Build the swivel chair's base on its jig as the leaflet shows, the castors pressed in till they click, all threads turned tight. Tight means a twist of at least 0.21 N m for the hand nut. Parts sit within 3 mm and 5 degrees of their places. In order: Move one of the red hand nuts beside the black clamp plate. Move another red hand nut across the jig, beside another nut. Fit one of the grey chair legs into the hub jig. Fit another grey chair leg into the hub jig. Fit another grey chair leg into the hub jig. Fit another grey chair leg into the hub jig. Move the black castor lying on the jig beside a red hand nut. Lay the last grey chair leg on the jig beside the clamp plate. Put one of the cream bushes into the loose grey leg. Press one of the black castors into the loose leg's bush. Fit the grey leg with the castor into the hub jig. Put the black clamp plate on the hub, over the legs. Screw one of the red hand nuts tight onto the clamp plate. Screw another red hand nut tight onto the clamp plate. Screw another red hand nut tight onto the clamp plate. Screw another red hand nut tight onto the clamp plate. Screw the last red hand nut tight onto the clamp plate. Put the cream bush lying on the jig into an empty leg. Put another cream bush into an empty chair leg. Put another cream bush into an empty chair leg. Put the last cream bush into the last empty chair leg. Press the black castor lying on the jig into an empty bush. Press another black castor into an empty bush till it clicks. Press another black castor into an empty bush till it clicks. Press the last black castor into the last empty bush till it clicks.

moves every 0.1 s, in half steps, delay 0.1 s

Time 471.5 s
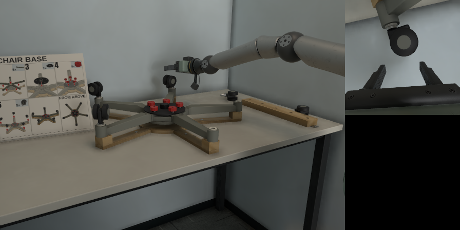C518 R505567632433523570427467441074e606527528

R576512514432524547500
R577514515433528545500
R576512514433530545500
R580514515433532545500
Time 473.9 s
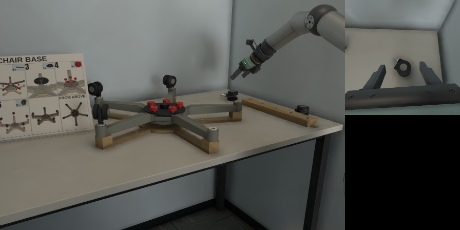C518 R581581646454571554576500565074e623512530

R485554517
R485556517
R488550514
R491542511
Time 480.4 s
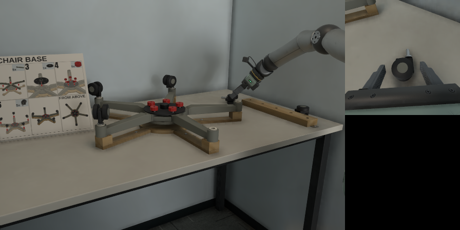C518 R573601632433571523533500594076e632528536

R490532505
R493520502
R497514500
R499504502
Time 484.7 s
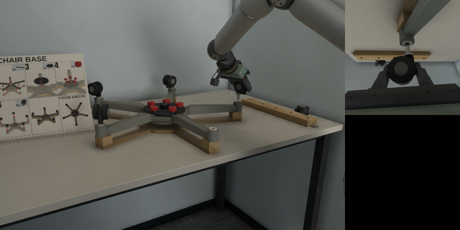C518 R573576570553570548433500574052e572489470

R500512500
R500516500
R500520500
R500522500
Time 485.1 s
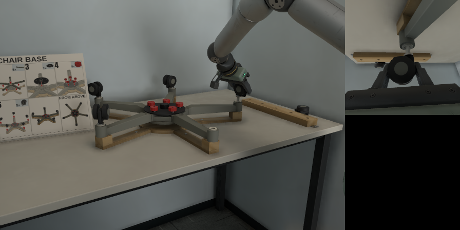C518 R573579570553570548433500574052e571491471

R500522500
R500522500
R500520500
R500522500
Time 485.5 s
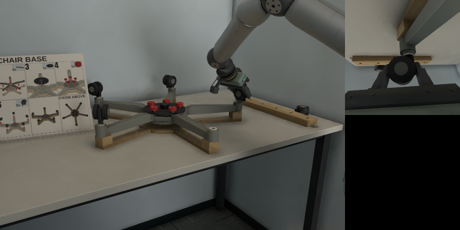C518 R573583570553570548433499574052e570493471

R500524500
hold
hold
hold
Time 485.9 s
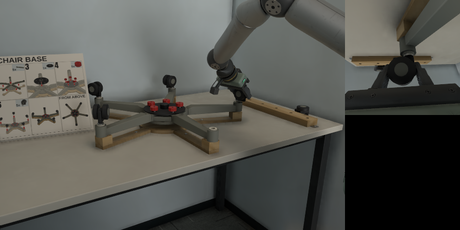C518 R573583570553569549433499574052e569494471

R500512500
R500502500497500500500
R500496500
R500492500
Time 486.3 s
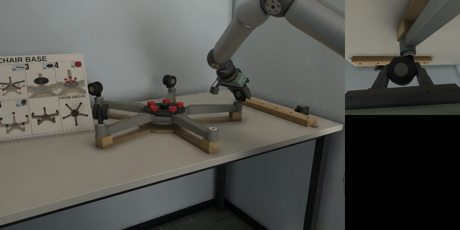C518 R573583571553570548433500574052e570494471

hold
hold
R500492500498500499520
hold
hold
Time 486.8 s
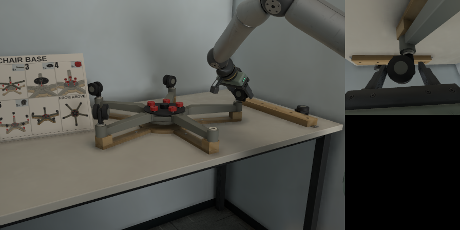C518 R573582571553570548433500574071e570493471

R498502499
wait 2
R500492500
R500478500
R501460498502500501500
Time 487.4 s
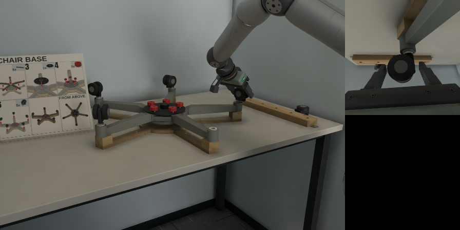C518 R573581571553570548433501574071e571492471

R506450500502502504500e525466496
R521454503507512514500
R542468507513522528503
R563488510518534543500
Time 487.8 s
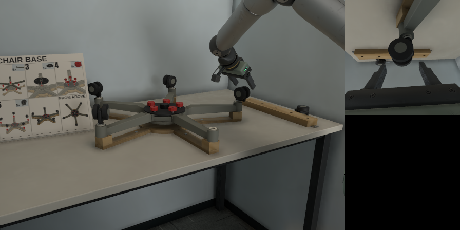C518 R576571571551572547438492578071e577483470

R582504513522546557500
R592512514522554562500
R593514513520558563500
R593514515515560561500
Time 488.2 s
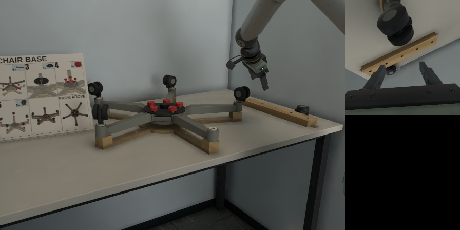C518 R594572574534583545480460589074e589474473

R592512514512560562500
R592512514509560559500
R590512513504560556500
R587512513499560555500
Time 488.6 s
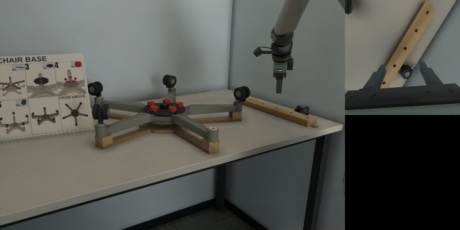C518 R615575577514590541542457580074e609466483

R586508512498558554500
R580508512496556550500
R574508509492552546500
R556506509492540536500
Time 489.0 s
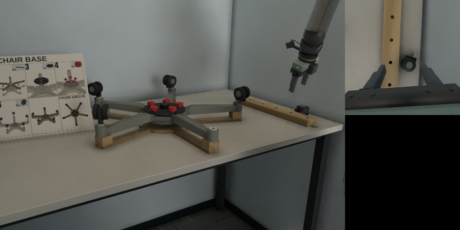C518 R633577580494593537584485552074e629463491

R537504506494526522500
R517502502496512510500
R507502501499504504500
hold
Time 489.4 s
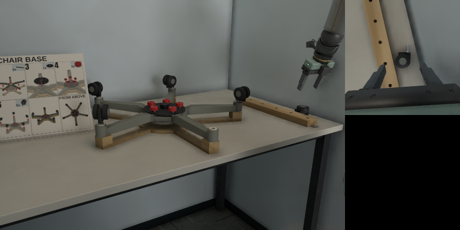C518 R640578581486593535593500537074e634464494

R500500500
R498502499
R499512502
R498526506e507510519
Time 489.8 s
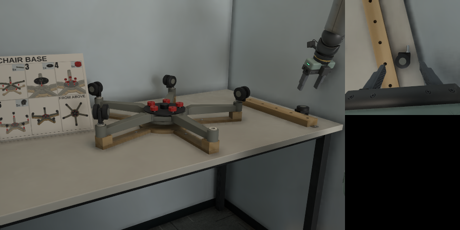C518 R640578581486593535593500536074e634464494

R495546509e509518532
R495560509e508526539
R495562509e510530540
R496556510500502500500e511528536
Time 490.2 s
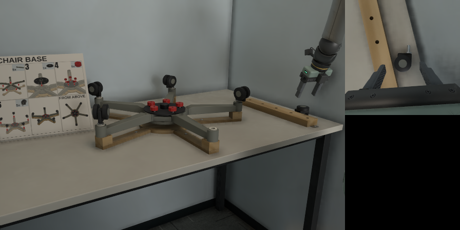C518 R639589582486593535593500536074e635470502

R496544507
R497534503
R500522503
R500514503
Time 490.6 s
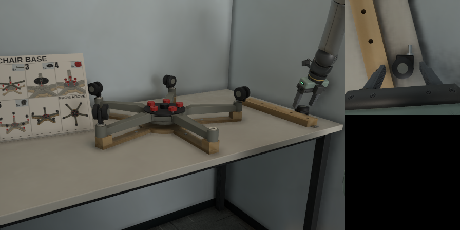C518 R639598584487593535593500536074e637474507

R499506502
hold
hold
R500500500500500500460
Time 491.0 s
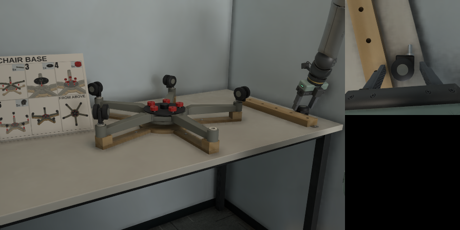C518 R639600584487593535593500536074e638474508

R500500500500500500460
R500500500500500500460
R500500500500500500490
R500500500500500500490
R500500500500500500490
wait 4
R500490500
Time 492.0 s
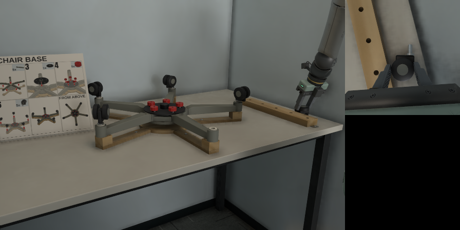C518 R639600584487593535593500536049e638474508

R500476500
R498458499500498500500
R494448495498494499500
R477452480497484497500
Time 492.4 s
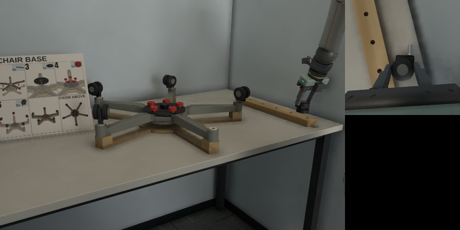C518 R638591583486593534593500538049e635470503

R456466462497468495500
R434486439494448495500
R416502423491434495500
R408508417493428496500
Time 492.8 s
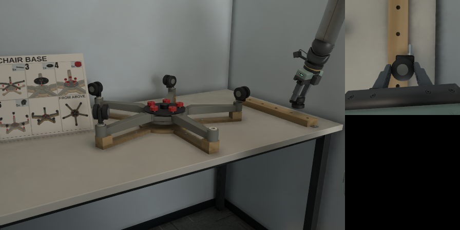C518 R625587571479595524573499568049e633465496

R404510413494424498500
R404510413497422503500
R405510414499424507500
R416510420501432508500
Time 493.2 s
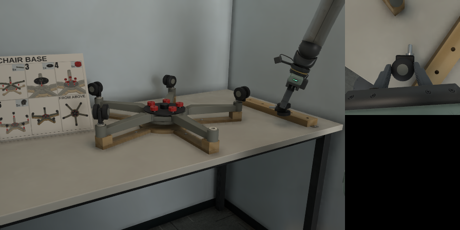C518 R603590552469595507522501597049e632463493

R425512431499440510500e506504508
R449520452501458508500
R471526475500478506500
R486530488500492503500
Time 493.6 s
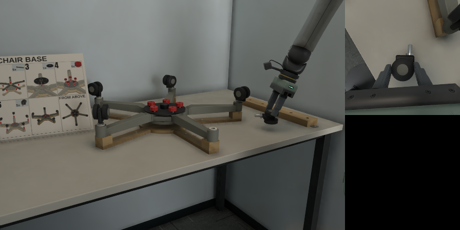C518 R592593541464593496491500600049e633464494

R497530497
R502524501
R502514501
R500506500
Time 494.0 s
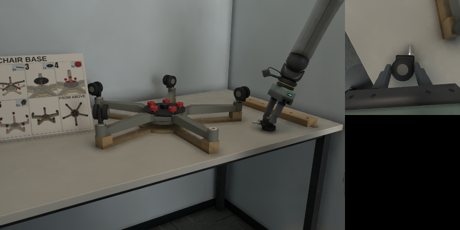C518 R591599540463593496489500599049e632468499

hold
hold
hold
R500500500500500500521
hold
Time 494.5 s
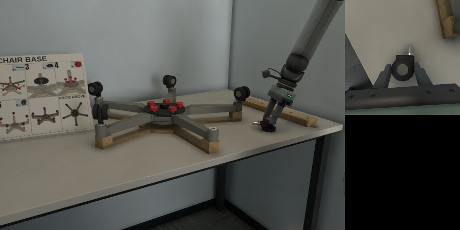C518 R591600540463593496489500599057e632468500

hold
hold
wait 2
R500476500
R503454500499500504506
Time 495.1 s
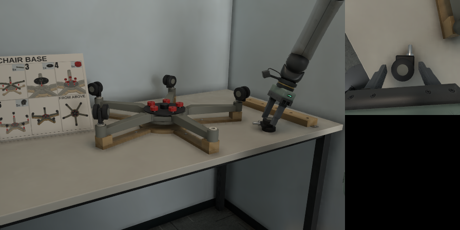C518 R591598540463593496489500599070e632467498

R510452501498506517500
R517462502499512531500
R523468501497512540500
R523472501497512540500
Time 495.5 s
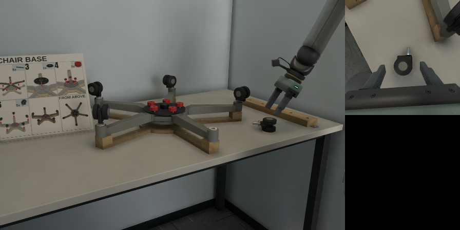C518 R594588540445584498495500600076e645464495

R513484503499508526500
hold
hold
hold
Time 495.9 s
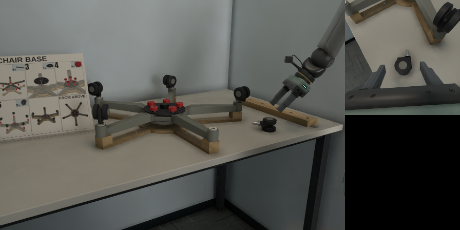C518 R596586541436577499499500600076e650465496

R497510500
R492524501
R484542500
R480554498
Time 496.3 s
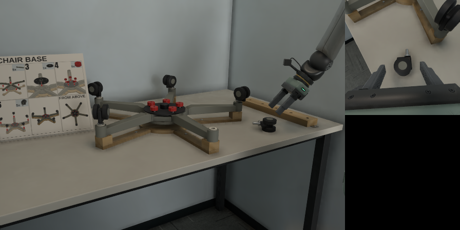C518 R594592540436577499499500600076e651468501

R482556500500502500500
R484552500
R489542501e515536537
R492532501e515530529
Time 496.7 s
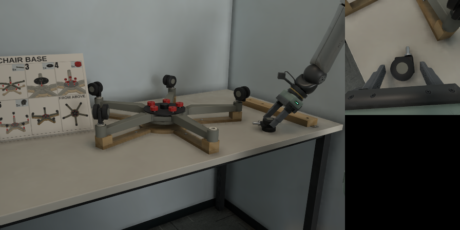C518 R590603540436577499499500600076e653476510

R496522499e508520518
R496514499e504512511
Re502506504
hold
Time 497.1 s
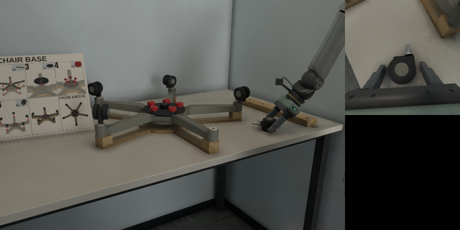C518 R589606540436577500500500600076e654479513

hold
R500500500500500500460
R500500500500500500460
R500500500500500500460
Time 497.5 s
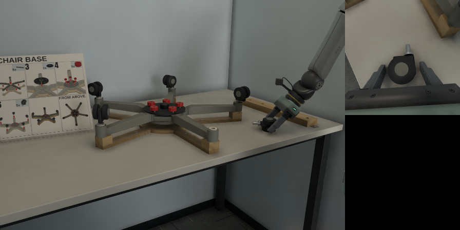C518 R589606540436577500500500600051e654479513

R500500500500500500460
R500500500500500500490
R500500500500500500490
R500500500500500500490
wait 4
R500490500
R498478499
R491466489501500493500
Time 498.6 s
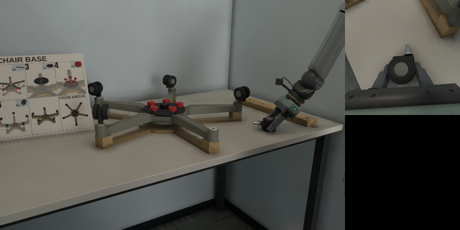C518 R589605540436577500500500600052e653477511

R480458480499500483500
R467464468500498473500
R461474460501498466500
R459480459501500466500
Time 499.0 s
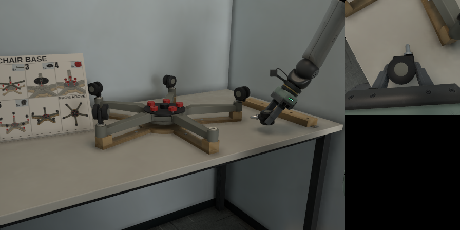C518 R584597535448586499499500600052e637466498

R462482461499500467500
R467484465501500469500
R465484467501500469500
R465482464501500469500
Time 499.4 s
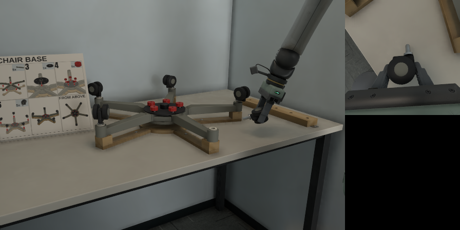C518 R576593527471596500499500600052e618462483

R462480461501500469500
R456478456501502463500
R451476449500502455500e426514435
R441470440501500448500
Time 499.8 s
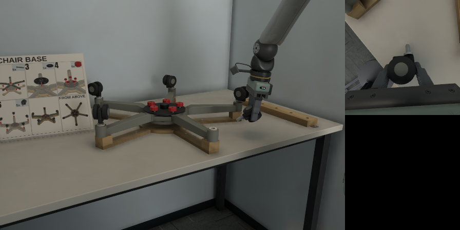C518 R567589517497600500499500600052e602463468

R435464432501500442500
R427458425500500436500
R426456424500500436500
R426458424500500436500
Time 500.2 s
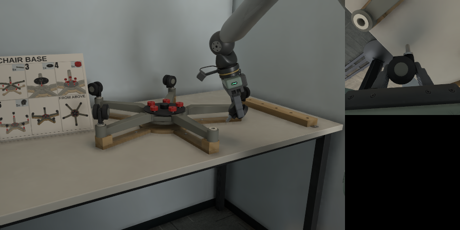C518 R552580503540591501499499600052e582474455

R430462428499500441500
R445480441497500452500
R462498458496500465500
R479512476497502479500
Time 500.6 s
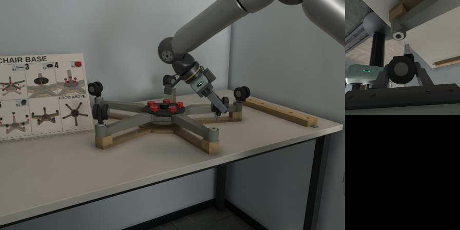C518 R538573489573569502498499600052e566493451

R492520491
hold
hold
hold
